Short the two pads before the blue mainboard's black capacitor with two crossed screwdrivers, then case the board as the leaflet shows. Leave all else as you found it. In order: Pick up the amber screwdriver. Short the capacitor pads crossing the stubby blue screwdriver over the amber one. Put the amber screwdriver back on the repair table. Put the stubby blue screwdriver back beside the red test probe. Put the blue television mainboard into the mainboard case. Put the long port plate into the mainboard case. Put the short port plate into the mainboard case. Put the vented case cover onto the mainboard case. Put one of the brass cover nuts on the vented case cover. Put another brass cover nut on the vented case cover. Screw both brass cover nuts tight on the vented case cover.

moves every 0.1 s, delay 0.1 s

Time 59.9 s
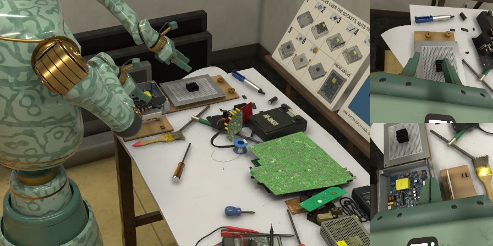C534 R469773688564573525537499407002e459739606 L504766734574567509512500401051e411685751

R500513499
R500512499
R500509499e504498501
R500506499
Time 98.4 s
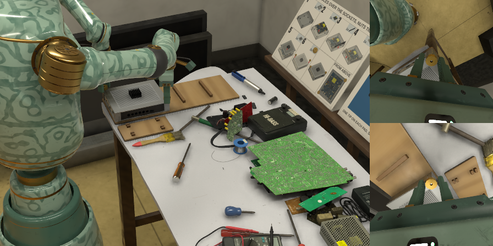C534 R485777695500600500512500401031e478702625 L429777713500600499535500594031e381690758

R500500500500444500500 L499500499500445501500
R500500500500444500500 L500500499499444500500
R499500500500445500500 L500500500499444500500
R500499500500445500500e501499499 L499499500499444500500
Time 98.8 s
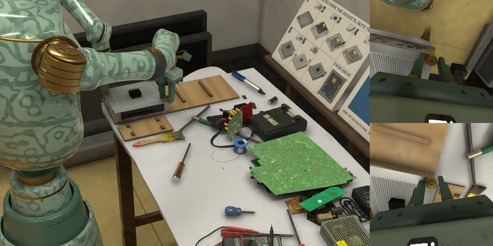C534 R485777695499600499581500441031e477704625 L429777713500600500454500589031e381691758

R500499499500444500500 L499499500500445500500e500500500
R500499500500448500500 L500500500500445500500
R500500500500467500500 L500500499499445500500
L499499499499448500500
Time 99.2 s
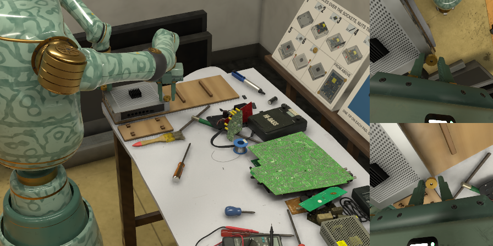C534 R485777695500600499599500513031e477704625 L429777713500600500404500528031e381691758

L499499500500467500500
L500499500500488500500
hold
L500500500500500500500
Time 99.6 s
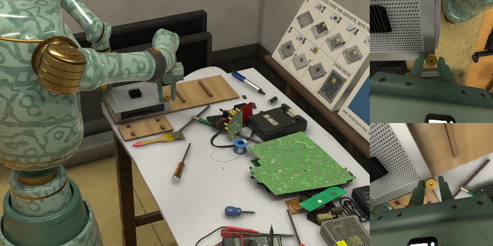C534 R485777695500600499599500517031e477704625 L429777713500600499401500488031e380692758

hold
R499499499500503500469 L500500499500504500469
R500499499500523500500 L500500499500524500500
R500499500501544500500 L500499499500544500500e503496501
R500500500501554500500 L500499499500554500500
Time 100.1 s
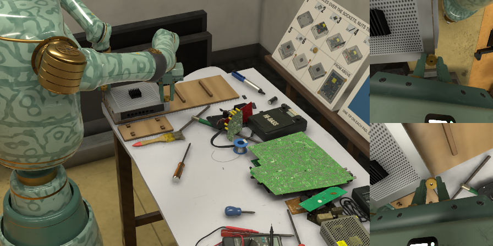C534 R485777694500600499600500504022e477704625 L429777713500600499400500502023e380692757

R500500500500556500500 L500500499501556499500
R500499500500557500500e500495502 L500500499501557499500
R500500500500557500500 L500500499500557500500
R500500500500557500500 L500499499500557500500
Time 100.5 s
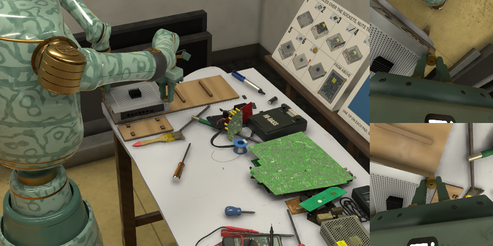C534 R485777694500600500571500430022e477703625 L429777713501600500433500574023e381691758

R500499500500556500500 L499500500500556500500
R500499500500556500500e502495501 L499500500501556500500e503496501
R500500500500556500500 L500499500501556500500
R500500500500557500500 L500499500501557500500
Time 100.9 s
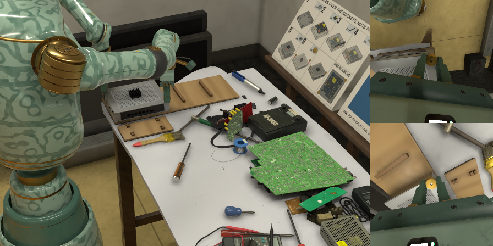C534 R485777694499600500496500400022e477702625 L429777713500600499510501599023e381690758

R500499500500557500500 L500500500501557500500
R500500500500556500500e501495501 L500500500501556500500
R500500500500556500500 L500499500501556499500
R500500500500556500500 L500500500500556499500
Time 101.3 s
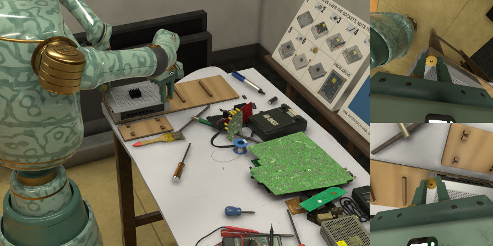C534 R485777694499600500423499436022e478701626 L429777713500600499581501559023e382690758

R500500500500557500500 L500500500500557499500e502496500
R500500500500557500500 L500500500501557499500
R500500500500556500500 L500499500501556499500
R500500500500556500500e500493503 L500499500501556499500
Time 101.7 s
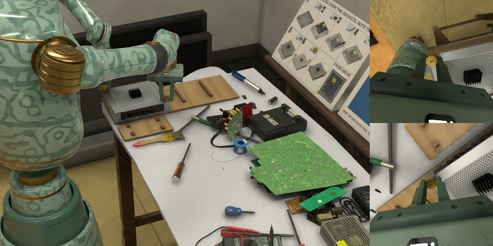C534 R485777694499600500401499515022e478699626 L429777713500600499598500480023e383688758

R499500500500557500500 L500500500500557500500
R499500500500557500500 L500500500500557500500
R499500500500556500500 L500500500500556499500
R499500500500556500500 L500500500501556499500e503497500
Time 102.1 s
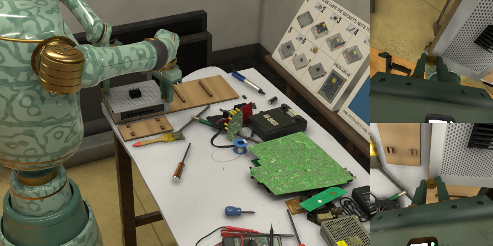C534 R485777694499600500445500583022e478697627 L429777713500600499551500414023e383688758

R499500500500556500500 L500499500501557499500
R500500500500556500500e499493504 L500499500500557500500
R499500500500557500500 L500500499500556500500
R499500500500557500500 L500500499500556500500
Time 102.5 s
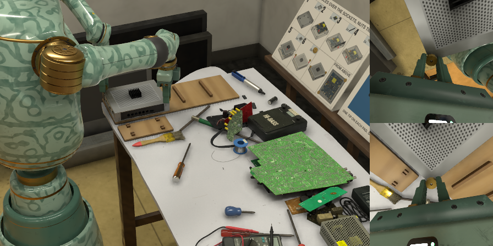C534 R485777694499600500524500597022e478695628 L429777713500600499470499405023e384687758

R499500500500552500500 L500499499500553499500
R499500500500533500500 L500499499500533499500e502496500
L500499499500512500500
R500500500500502500500 L500499499500502500500
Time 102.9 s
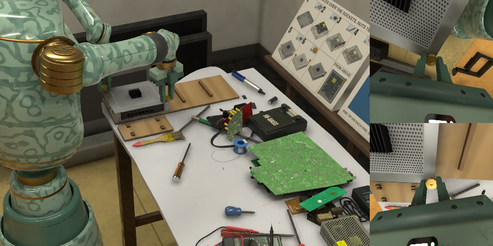C534 R485777694500600500581500559022e478693628 L429777713500600499416500446023e385686758

hold
hold
R499499500500476500510 L500499499500477500510
R499499500500453500509e500503499 L500499499500454500508
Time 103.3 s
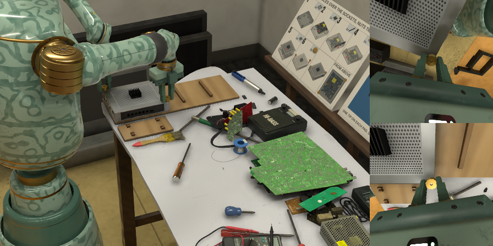C534 R485777694500600500580500560023e478693629 L429777713500600499417500444023e385686758

R500500499500444500500 L500499500500444500500
R501500499500443500500 L500500500499443500500
R500500499500444500500 L500500500499443500500
R500499500500444500500 L500499500500444500500
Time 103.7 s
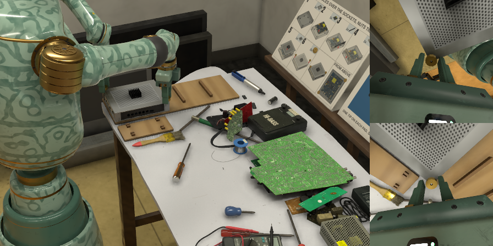C534 R485777694499600500511500599031e478695628 L429777713500600499484499401031e384687758

R500499500500443500500e500503500 L499499500500444500500
R500500500500444500500 L499500500499444500500
R499500500500444500500 L499500500499443500500
R500500499500444500500 L500500499500443501500e502501500
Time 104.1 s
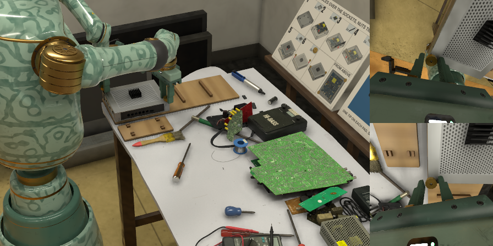C534 R485777695499600500434500575031e478697627 L429777713500600499562499422031e383688758

R500499499500444500500 L500499499500444501500
R500500500500443500500 L500499500500444500500
R499500500500443499500e500502500 L499500500500444500500
R499500500500444499500 L499500500499443500500
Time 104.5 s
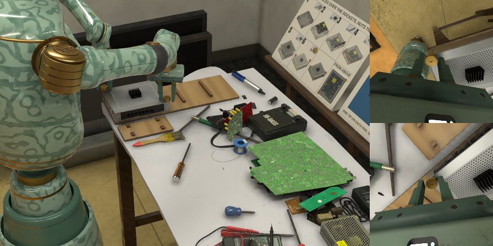C534 R485777694499600500400499501031e478700626 L429777713500600500600500493031e382689758

R500499500500444500500 L500500499499444500500e500500500
R500499500500444500500 L500499499500444500500
R500499499500444500500 L500499500500444500500
R500500499500444500500 L500500500499443500500
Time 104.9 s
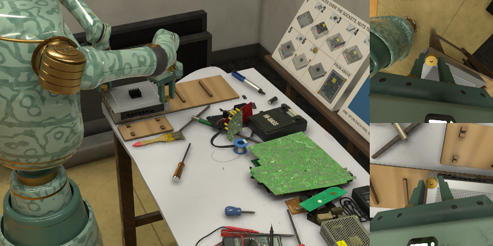C534 R485777695500600500432499427031e478701626 L429777713500600500572500569031e382689758

R499500500500444500500e499501500 L500500500499443501500
R500500500500443500500 L500500500499444501500
R500499500500443500500 L499499499500444500500
R499500500500444500500 L499499499500444500500
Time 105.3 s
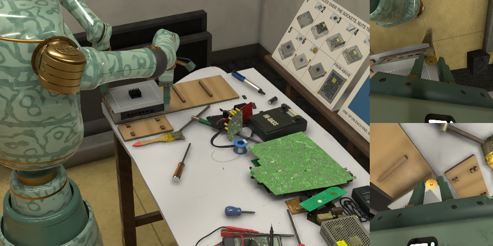C534 R485777694499600499509499400031e477702625 L429777713500600499497501600031e381691758

R499499500501444500500 L499500500499443500500e500499500
R500500500501444500500 L500500500499443500500
R500500500500443500500e500500500 L500499500500444500500
R500499500500443500500 L500499499500444500500
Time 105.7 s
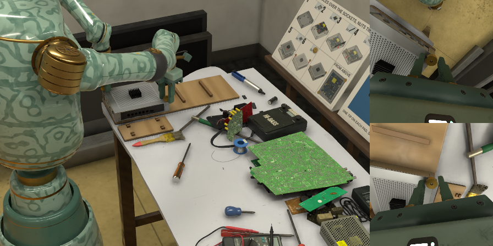C534 R485777695499600500580501439031e477704625 L429777713500600499424500565031e381691758

R500499500500444500500 L499500500499444500500
R500500499500448500500 L500500500499448500500
R500500499500467500500 L500500500500466500500
R500500500500488500500
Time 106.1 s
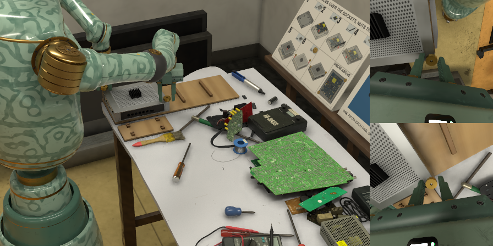C534 R485777694499600499599501513031e477705625 L429777713500600499400500493031e380692758

L500499499
R499499500
L500499500500500500500
hold
